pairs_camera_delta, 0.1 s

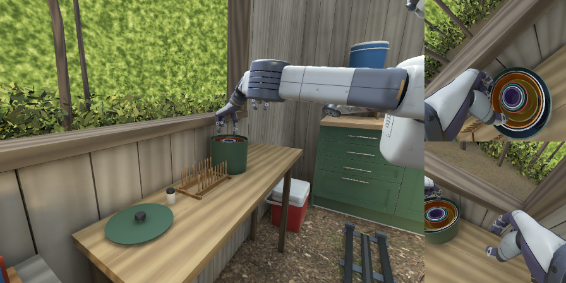R 259 -184 1081, -15 99 2, -82 -14 55, 38, tips 15 21 125, 24 73 126, 6 73 125, -10 41 66, -21 39 60. L 66 -47 928, 0 97 23, 77 15 -62, 50, tips 15 -1 124, 15 -90 124, 7 -44 75, -10 -40 66, -22 -39 59. Base. Camera 362, 0 -97 -24

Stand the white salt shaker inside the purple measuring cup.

R: position x=+0 y=+0 z=-1 rotation rx=+0.1 ry=+0.0 rz=+0.0 thumb thumb_x=+0 thumb_y=+0 thumb_z=+0 index index_x=+0 index_y=+0 index_z=+0 middle middle_x=+0 middle_y=+0 middle_z=+1 little little_x=+0 little_y=+0 little_z=+0 | L: position x=-30 y=+8 z=-40 rotation rx=-0.2 ry=-0.5 rz=-0.3 grip=-16 thumb thumb_x=+0 thumb_y=-12 thumb_z=-14 index index_x=+1 index_y=+12 index_z=-17 middle middle_x=+0 middle_y=+0 middle_z=+0 ring ring_x=+0 ring_y=+0 ring_z=+0 little little_x=+0 little_y=+0 little_z=+0
